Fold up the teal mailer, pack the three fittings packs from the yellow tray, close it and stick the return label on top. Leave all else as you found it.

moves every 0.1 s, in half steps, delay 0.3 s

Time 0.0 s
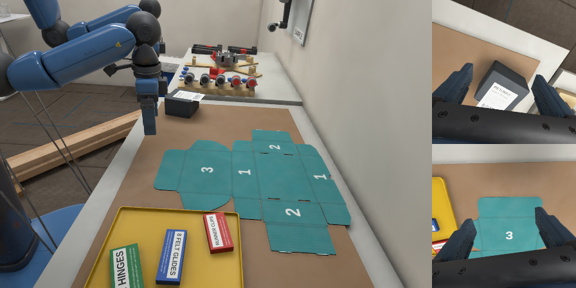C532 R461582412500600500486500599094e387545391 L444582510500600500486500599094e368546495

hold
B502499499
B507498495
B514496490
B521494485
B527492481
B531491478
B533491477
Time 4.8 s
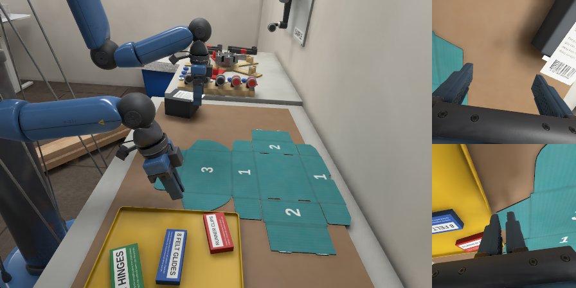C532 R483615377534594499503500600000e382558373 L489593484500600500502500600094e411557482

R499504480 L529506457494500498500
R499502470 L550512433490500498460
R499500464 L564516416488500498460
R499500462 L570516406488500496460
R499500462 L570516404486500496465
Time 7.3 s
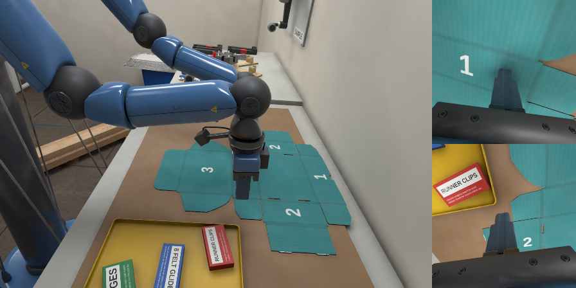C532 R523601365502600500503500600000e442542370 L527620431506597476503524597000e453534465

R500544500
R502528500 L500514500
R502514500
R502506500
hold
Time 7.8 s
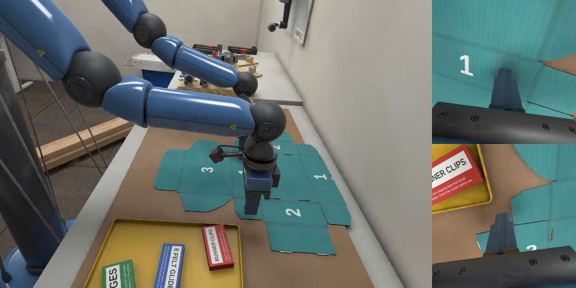C532 R525612365500600500503500600000e447538370 L527620431506597476503524597000e453534465

hold
hold
hold
R506504500
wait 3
R504510500
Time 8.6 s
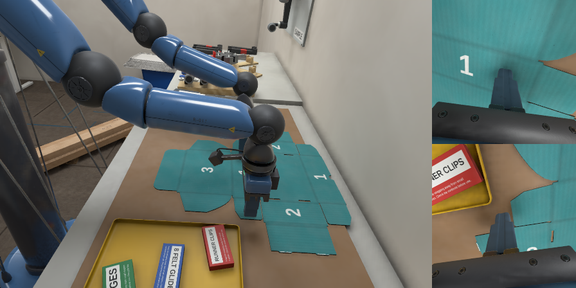C532 R525613365500600500503500600000e448538370 L527620431506597476503524597000e453533464

R504522500 L500516500
R504534500 L500518500
R504542500 L500520500
R506534500
R506522500
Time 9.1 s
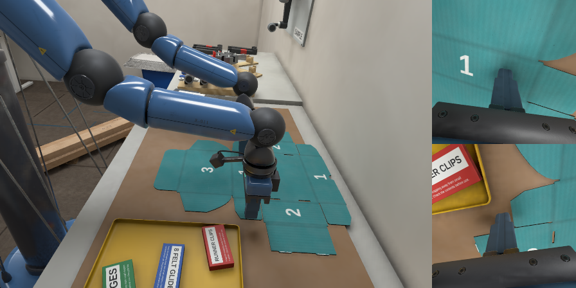C532 R525617365500600500503500600000e449537370 L527620431506597476503524597000e453533464

R504512508
R506506516
R506506518
R504504516
R504498516510500500500
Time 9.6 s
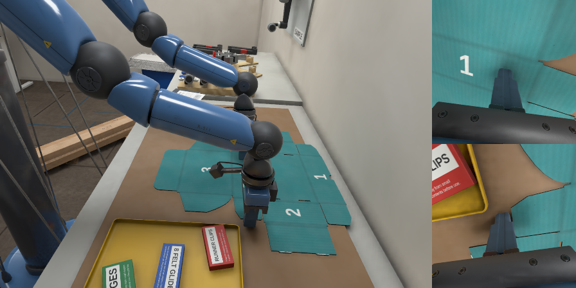C532 R526621366500600500503500600000e452534370 L527620431506597476503524597000e454533464

R504490516520500500500
R504484518530500501500 L500520498
R504480520534500499500
R503480522536498499500
R505482526534498501500
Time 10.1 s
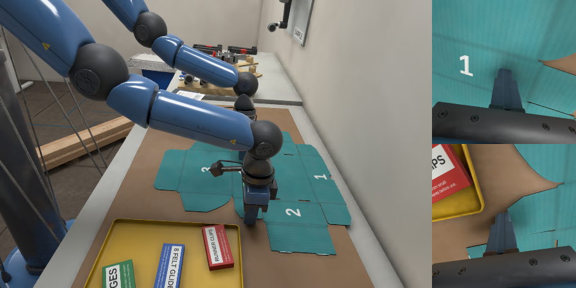C532 R526619367501599510503490599000e451535368 L528620431506597477503523597000e454533464

R505484530530500501500
R503484534526500501500
R503486542518500500500
R505484540508500500500
R505486542498500500500
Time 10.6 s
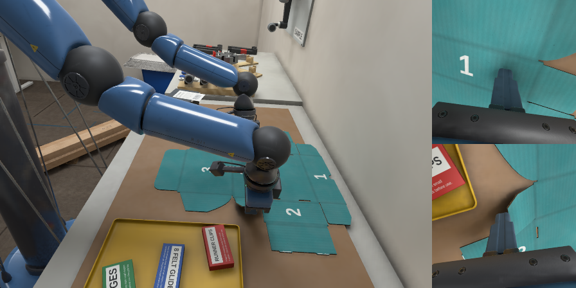C532 R526612370502594534503466594000e451535363 L528620431506597477503523597000e454533464

R505494548490500502500
R505506554482500502500
R507518556478500501500
R507528554480500501500
R507532548484500502500
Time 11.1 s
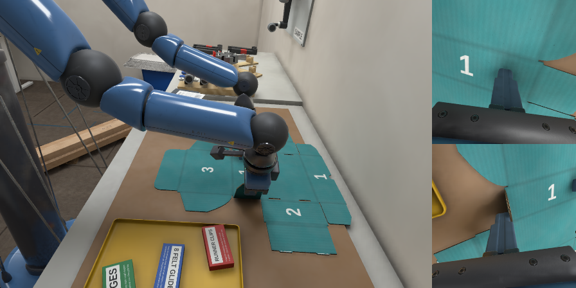C532 R526609384501595532503468595000e448538370 L528620431506597476503524597000e454533465

R505538536490500502500
R505538522494500500500
R504534512496500500500 L498518500
R504530506 L500510500
R504520502 L500486504
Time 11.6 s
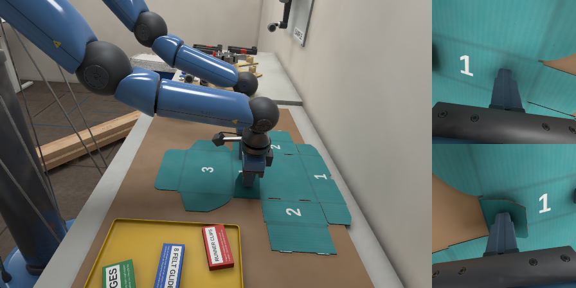C532 R527618396501598519503481598000e451534378 L528620431506597476503524597000e454533464

R504522500498500500500 L500462514502500500500
L505470546510500502500
L508494578516500506500
L511510606522500507500
L511512616524500507500
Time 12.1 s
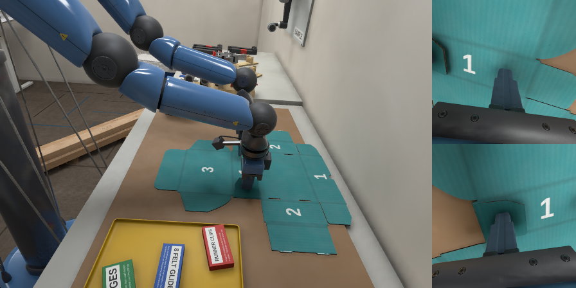C532 R527619396500599517503483599000e454532379 L527614433507597478504522597000e449537467

L509514604522500507500
L510516580518500506500
L507528546
L506536518504500502500
L504528504
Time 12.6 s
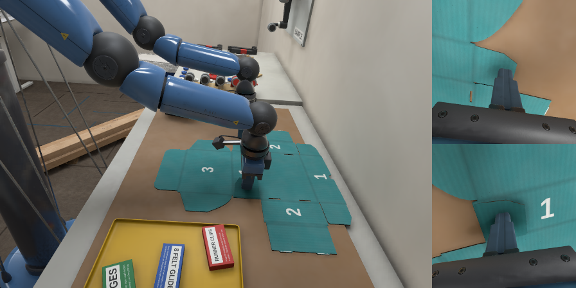C532 R527619396500599517503483599000e454532379 L528616461501600497503503600000e452536474

hold
L506506498
hold
hold
hold
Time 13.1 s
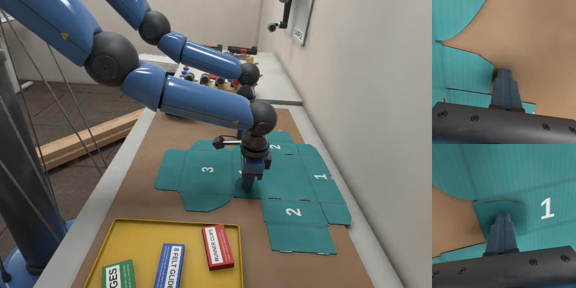C532 R527619396500599517503483599000e454532379 L528621465500600500503500600000e455533474

hold
L506506494
L506506488
L506506484
L504504484
L504498488494500500500
L504494488484500502500
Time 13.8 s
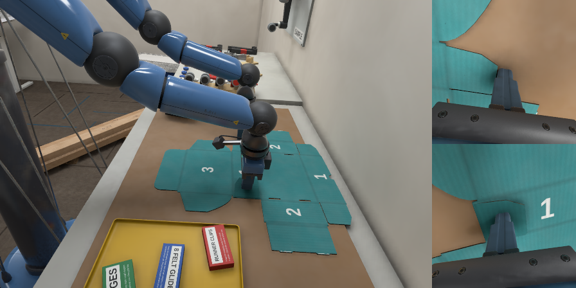C532 R527619396500599517503483599000e454532379 L528621463500600500503500600000e456532473

R504522502502500498500 L504488488476500501500
L504482486470502501500
L504480482466502501500
L505482478466500501500
L505486476470500501500
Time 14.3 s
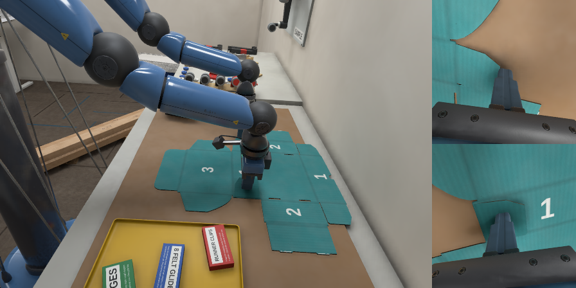C532 R527619396500599517503483599000e453532379 L528617462500599485503515599000e453535477

L505486472474500501500
R504522502 L505486464482500502500
L503486458488502502500
L503486456498502502500
L503492452508500500500
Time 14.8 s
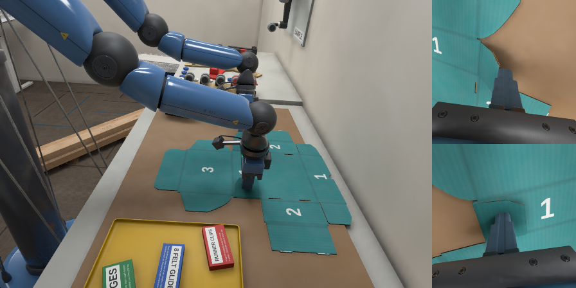C532 R527619396500599517503483599000e454532379 L528611457500593462503538592000e452536480

L505504446516500500500
L503516444522500501500
L503526444522500501500
L505532448518500500500
L505538460512500500500
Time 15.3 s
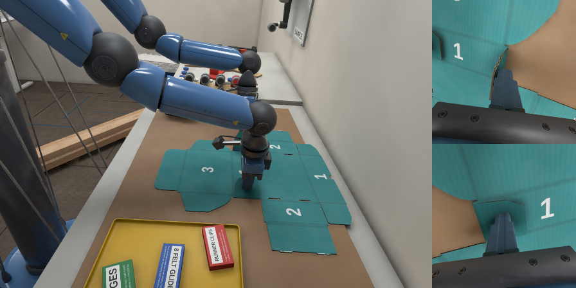C532 R527619396500599517503483598000e454532379 L527610444500596471503529596000e452536472

L505538472508500500500
L506532484
R504518500 L506524492502500500500
R504504498498500500500 L506514498
R504480496496500500500 L506504500502500502500
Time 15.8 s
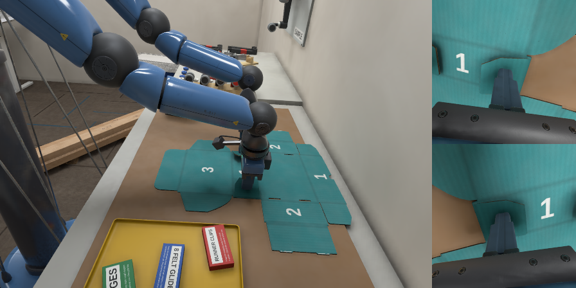C532 R527619396500599517503483598000e454532379 L527618434500598482503518598000e457529464

R502442490492500500500 L504480506504500500500
R498414486490500500500 L498452510506500500540
R494414488 L494430516510500500500
R490430490496500498500 L495422520514500498500
R477462479496500494500 L499440528516500498500
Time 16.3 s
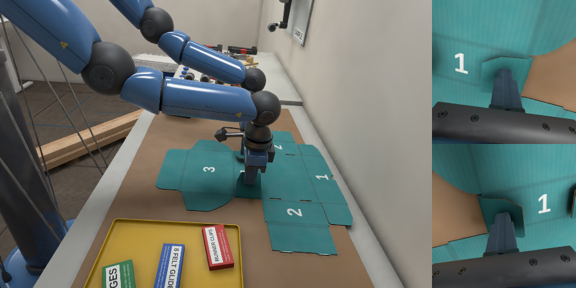C532 R528609394500599512503488599000e449537379 L529615435499599485503515599000e455532464

R463488467496500490500 L501464534516500500500
R445500453496500488500 L503478530512498500500
R433500442496500484500 L502488518508500500500
R426500438494502482500 L498496510
R424500438494502482500 L498504502502500500500
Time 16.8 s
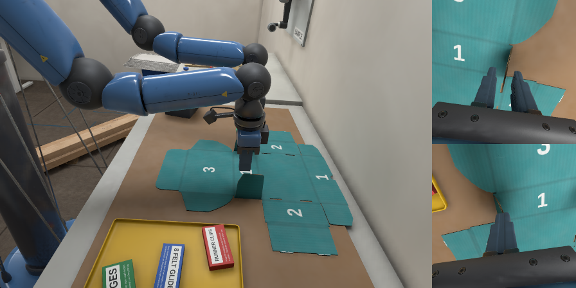C532 R518599385509599508502492600000e435546377 L529600442500600498503502600040e451535465

R424500440494500482500 L498528500
R428500438494500482500 L500552500
R428500438492502482500 L500566500
R430500440492502482500 L500564500500500500460
R439500448494500484500 L500542500
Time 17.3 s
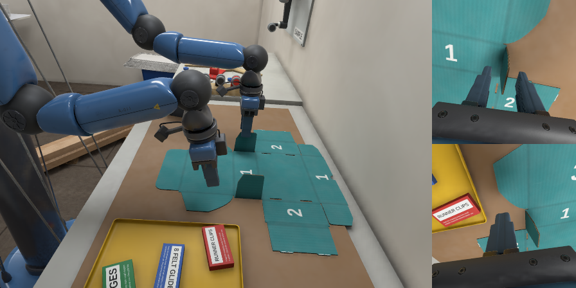C532 R499599370525597504502496600000e406557372 L528606443500600500503500600040e452534464

R453500461496500488500 L502516500
R473500477 L500506500
R488500492498500498500
hold
hold
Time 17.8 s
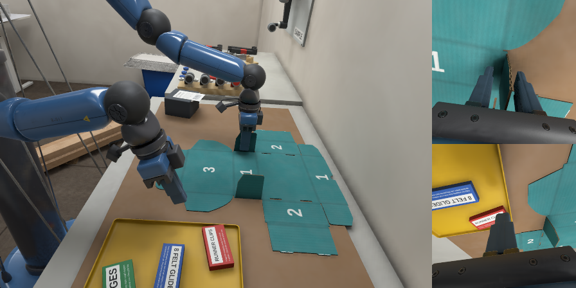C532 R485598358538593499502500600000e386559374 L528616443500600500503500600013e456530463

hold
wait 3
R498498500
R496498500
hold
hold
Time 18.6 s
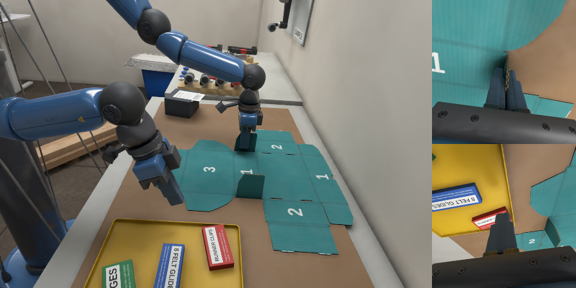C532 R484598358538593499502500600000e385559374 L528616443500600500503500600007e456531463

hold
L500498502
L500496506500502500500
L504496518500508500500
L505498532500512500500
L509498544500516500500
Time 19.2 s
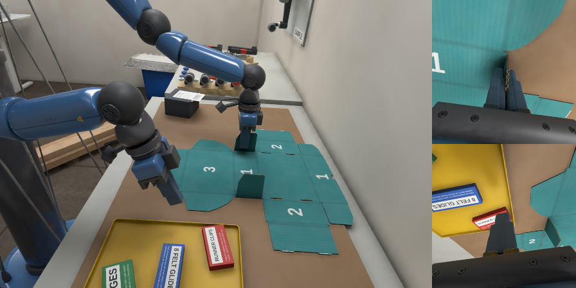C532 R484598358538593499502500600000e385559374 L528615444500600500504500600007e455531464

L511500554500522500500
L514500562500532500500
L516500564500538500500
L519498554500546500500
L517498538502552498500
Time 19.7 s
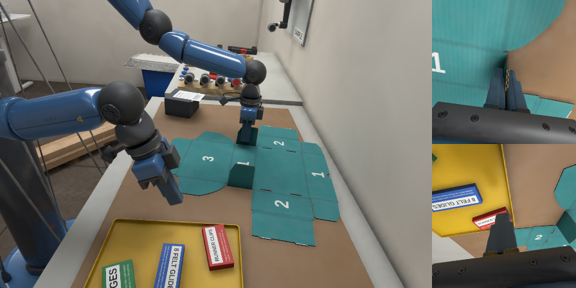C532 R484598358538593499502500600000e385559374 L531615456500600500524500597007e457531470

L514498512502560498500
L510498484500566500500
L503498454500570500500
L494498436500568500500
L486500426500562500500
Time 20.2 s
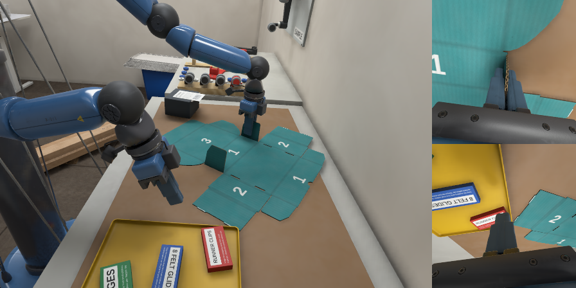C532 R484598358538593499502500600000e385559374 L535615463500600500569500572007e462525472

L482498424500558500500
L478498423500556500500
L478500427500556500500
L476500435500564500500
L471500443500572500500
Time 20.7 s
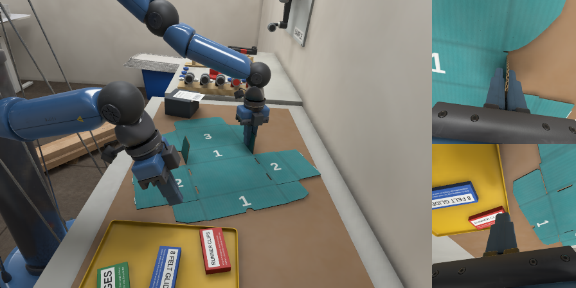C532 R484598358538593499502500600000e385559374 L531615441500600500599500515007e461525463

L461500455500576500500
L451498465500574500500
L437500474498570500500
L424500480500568500500
L412500484500562502500
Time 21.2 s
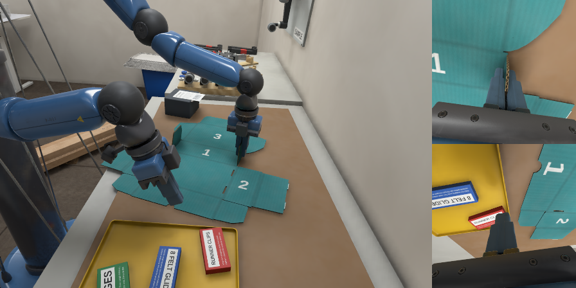C532 R484598358538593499502500600000e385559374 L521615428500600500586500449007e451533457

L408500486500554502500
L406500480500548500500
L405500472500546500500
L407500462500546502500
L411500452500544502500
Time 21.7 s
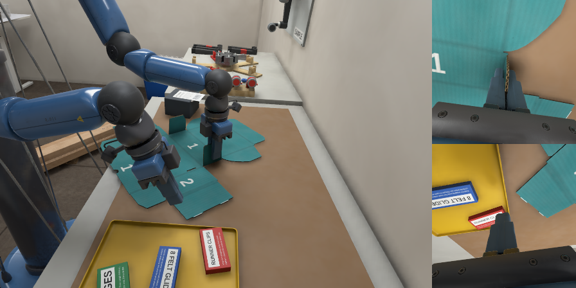C532 R484598358538593499502500600000e385559374 L499615424500600500551500414007e428549462

L418500440500546500500
L422500434500550500500
L432500434498556502500
L446500437498558502500
L471500443500550502500
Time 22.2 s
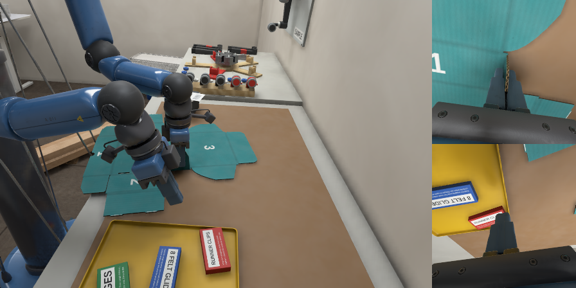C532 R484598358538593499502500600000e385559374 L475615410501600501508501400007e414554462

L495500452500540500500
L519498464498532500500
L535498477498526500500
L550498495500522500500
L562500512500520500500
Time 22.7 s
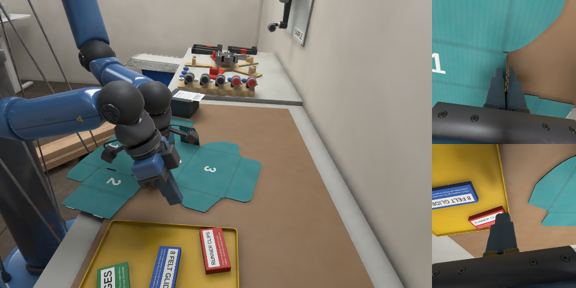C532 R484598358538593499502500600000e385559374 L470615395500600500461500408007e416552455

L579500524500508500500
L593500532502494500500
L597502538504482498500
L589502540506478498500
L571500534504480500500
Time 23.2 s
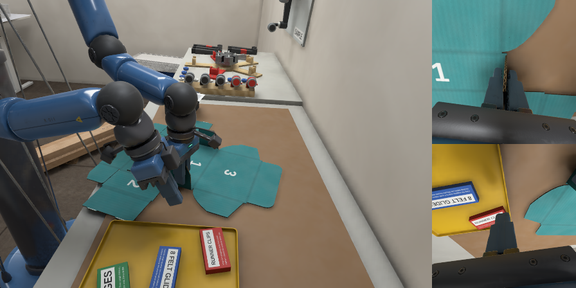C532 R484598357538593499502500600000e385559374 L490615396500600497458498409011e428545450

L551498525504486500500
L536502517504490500500
L524504515504494500500
L512502512
L502502510502500500500
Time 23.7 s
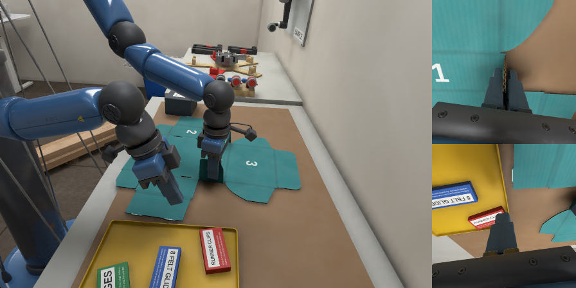C532 R484598358538593499502500600000e385559374 L506615402500600499473499404010e442536447

hold
L498500508
L500500506504500500500
L502500502504492500500
L506498496502484500500
